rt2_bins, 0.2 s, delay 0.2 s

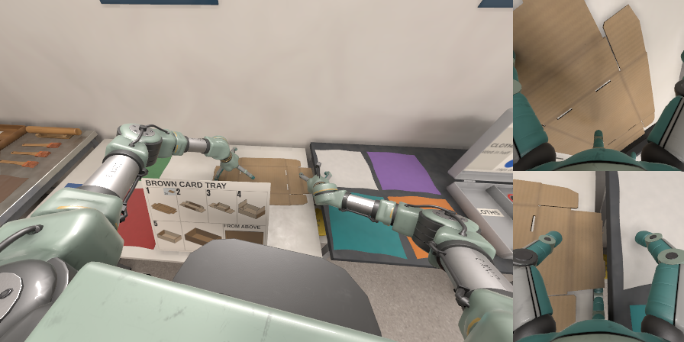R 635 -153 844, 75 0 -66, -20 -95 -24, 116, tips 0 -66 147, 57 33 147, -57 33 147. L 639 241 830, 35 -9 -93, 93 19 32, 142, tips 0 109 127, 96 -55 128, -95 -55 129. Base. Head 12 50. Camera 99 15 1505, 63 13 -77, 21 -98 0

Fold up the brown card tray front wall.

0 126 128 132 130 121 130 46 128 128 128 128 128 128 128 128 128 128 128 128 128 128 128 0 128 128 128 128 128 128 128 128 128 128 128 128 128 128
